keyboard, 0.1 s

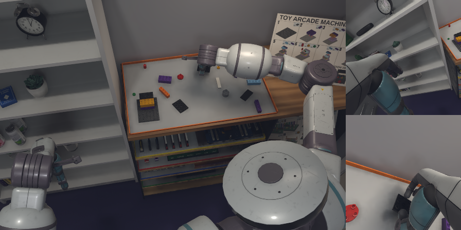R 148 1148 1043, 1 100 5, 20 -5 98, 19, tips 24 31 133, 26 86 135, 9 56 79. L -370 908 406, 0 100 0, 47 0 -88, 119, tips 21 14 152, 30 -130 154, 6 -130 154. Camera 1183, 0 83 55, 100 0 0

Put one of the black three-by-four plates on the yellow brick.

R> a14 r4 s12 q1 x15
